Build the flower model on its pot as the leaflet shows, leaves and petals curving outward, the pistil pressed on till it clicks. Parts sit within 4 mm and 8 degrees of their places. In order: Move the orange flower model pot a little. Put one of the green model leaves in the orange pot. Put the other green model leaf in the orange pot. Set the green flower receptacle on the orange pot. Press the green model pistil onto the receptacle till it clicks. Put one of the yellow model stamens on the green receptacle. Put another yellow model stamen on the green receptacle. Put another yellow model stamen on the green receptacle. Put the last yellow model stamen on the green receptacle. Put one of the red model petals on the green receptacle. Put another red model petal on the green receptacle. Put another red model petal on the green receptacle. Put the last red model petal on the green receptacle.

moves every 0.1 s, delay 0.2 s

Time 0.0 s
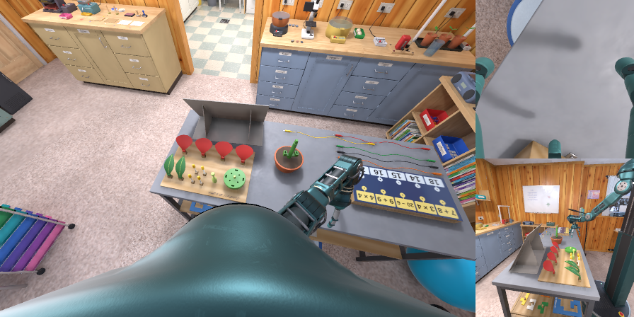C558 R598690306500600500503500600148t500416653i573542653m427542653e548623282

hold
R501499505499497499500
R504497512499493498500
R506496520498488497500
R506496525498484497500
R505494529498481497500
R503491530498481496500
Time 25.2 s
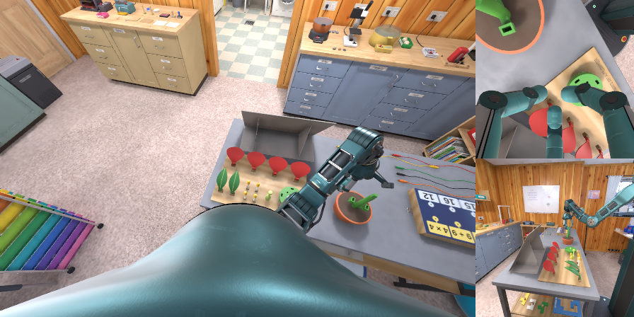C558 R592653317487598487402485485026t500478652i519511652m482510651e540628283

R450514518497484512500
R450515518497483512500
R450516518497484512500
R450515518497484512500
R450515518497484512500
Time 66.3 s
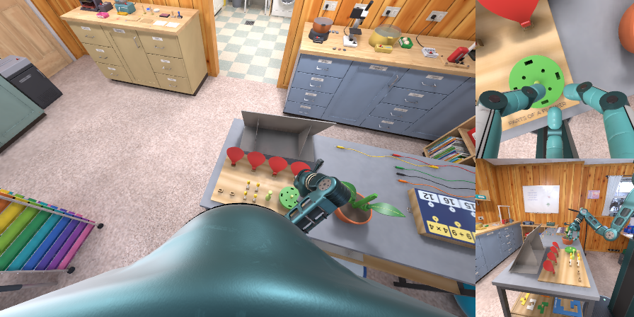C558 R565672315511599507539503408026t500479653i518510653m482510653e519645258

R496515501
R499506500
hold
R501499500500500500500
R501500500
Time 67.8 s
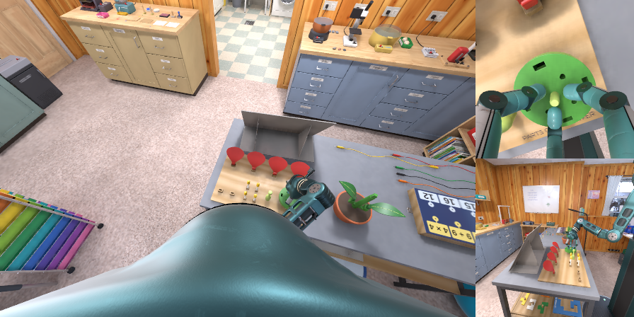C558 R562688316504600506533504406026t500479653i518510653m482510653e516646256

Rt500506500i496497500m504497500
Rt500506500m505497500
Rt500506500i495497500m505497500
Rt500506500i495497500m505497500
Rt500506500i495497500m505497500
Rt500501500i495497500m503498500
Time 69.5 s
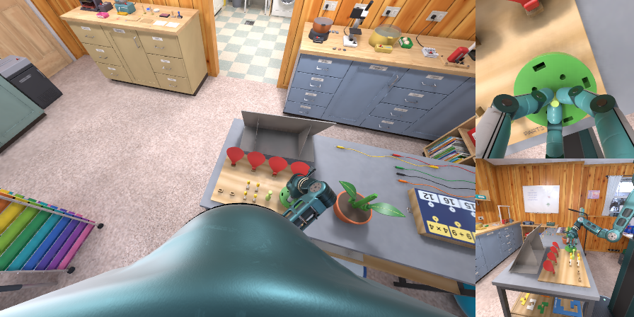C558 R562684316504600506533504406006t500490652i510506652m490506652e516645256

R500489500t500523486i473485479m528483478
hold
R500497500
hold
hold
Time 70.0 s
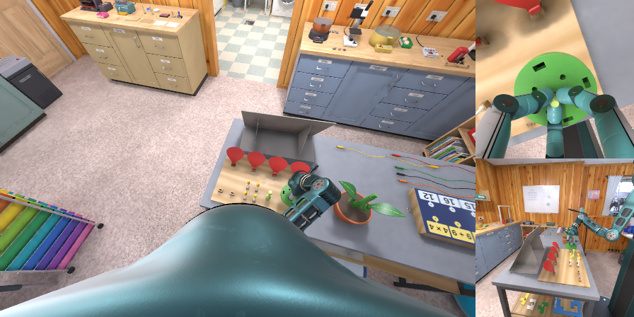C558 R562679316504600506533504406006t500490652i510506652m490506652e518645257

R500491499
R501482499
R504473498500501500500
R508468496500503500500
R517464494500505501500
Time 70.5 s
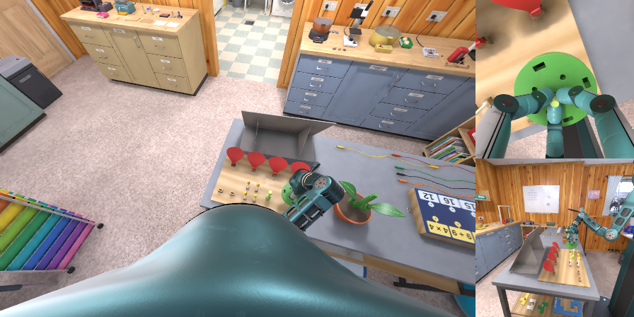C558 R562674316504600506533504406006t500490652i510506652m490506652e519645258

R526463492500506501500
R537464491499508501500
R543467491499508501500
R547469491500508501500
R548471491500508500500
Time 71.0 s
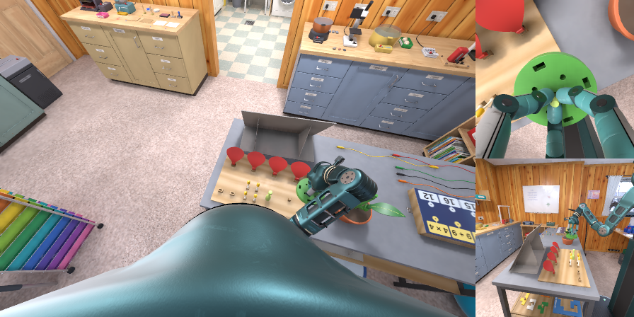C558 R575656312503600505523504403006t500490652i510506652m490506652e531640263

R549473491499507500500
R550474492499507500500
R550475492500507500500
R550476493500507500500
R548478493500506500500
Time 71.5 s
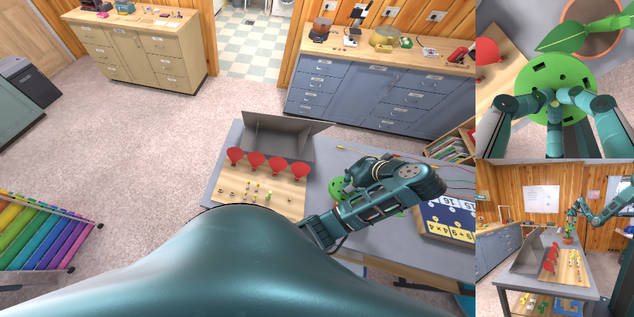C558 R603641307502600504509504400006t500490652i510506652m490506652e555624267

R544481494500505500500
R539487496500505499500
R532492498500504499500
R520502499
R510509499500501499500
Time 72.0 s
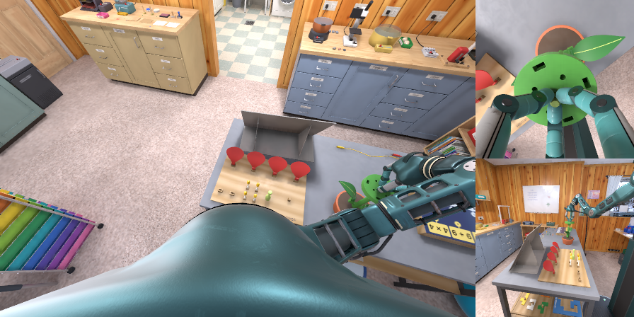C558 R625633305502600504499504400006t500490652i510506652m490506652e569609267

R503509500
hold
hold
hold
R499501500
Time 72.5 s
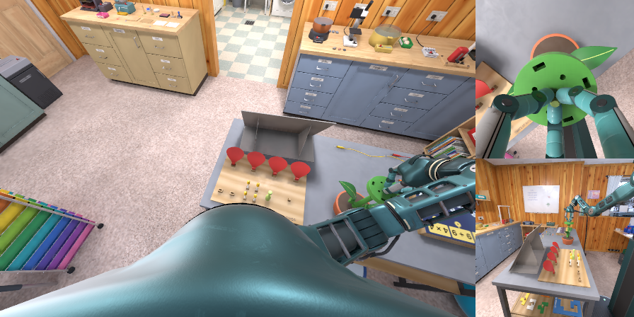C558 R628636305502600504498504400006t500490652i510506652m490506652e570608267

R498503500
R498503500
R499503500
R500503500
R500504499i473486479m528483477
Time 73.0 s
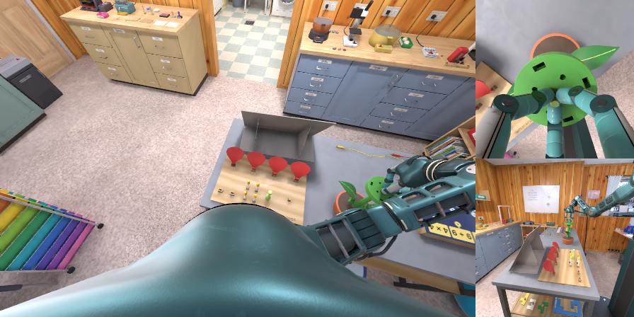C558 R628637305502600504498504400006t500490652i510506652m490506652e569609267

R499504499
R499505500
hold
hold
hold
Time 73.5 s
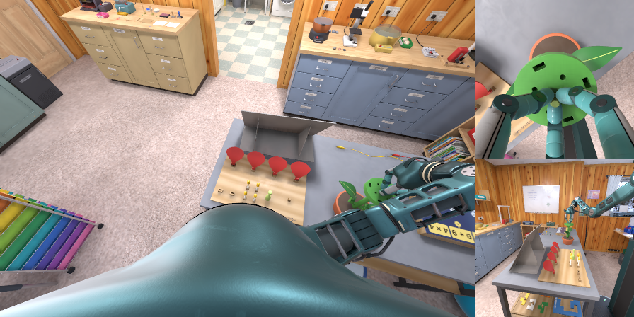C558 R628640305502600504498504400006t500490652i510505652m490506652e569610266

R500501500
R500503499
R499505499
R499505500
R500504500t499522486i473486479m528483477
R500504500t499517490i479489485m522486484
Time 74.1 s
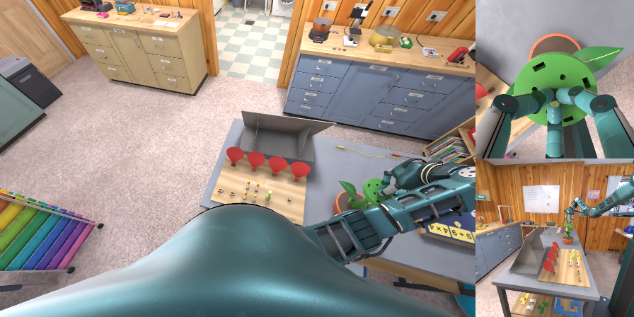C558 R628642305502600504498504400006t500490652i510505652m490506652e568611266

R500503500t500506497i492496496m508495496
R499501500t500499500i501500500m499500500
Rt500499500
Rt500499500i501501500m499501500
Rt500498499i501501499m498501499
